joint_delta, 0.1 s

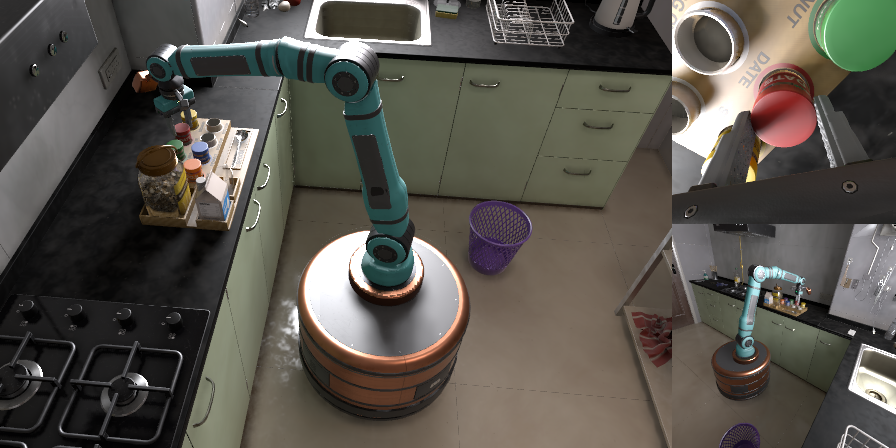R joints -81 10 93 0 77 25, 167 689 911, 0 0 -100, -83 56 0, 49. Base. Camera -1121 21 1953, 68 9 -73, 15 -99 2

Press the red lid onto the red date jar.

R500500502500498500488 B500500500
